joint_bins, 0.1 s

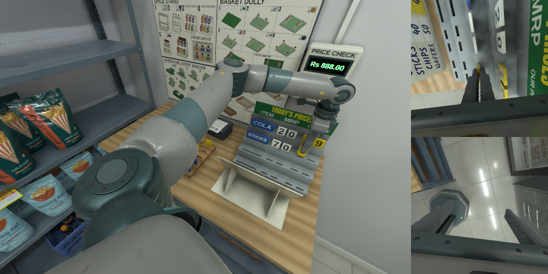R joints -14 130 20 119 -55 74 -144, 457 -392 350, 0 0 -100, 0 -100 0, 128. L joints 95 35 -99 79 -85 85 158, 708 249 161, 0 0 -100, 91 41 0, 5. Torso joints 765. Base. Head 57 41. Camera 101 70 639, 41 64 -65, 84 -54 0

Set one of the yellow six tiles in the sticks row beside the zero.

128 128 128 128 128 128 128 255 127 128 128 128 127 127 128 0 128 128 128 128 128 128
